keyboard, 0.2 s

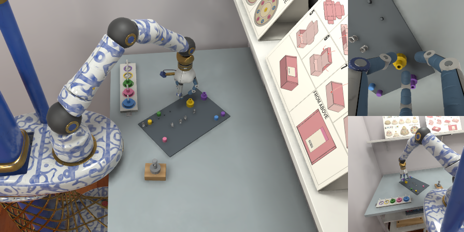R 45 1148 1119, -1 100 0, 40 1 92, 35, tips 0 -25 146, 22 12 147, -22 13 147. Base. Camera 1220, 0 76 65, 100 0 0

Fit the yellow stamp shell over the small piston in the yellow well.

> d19 f5 s8
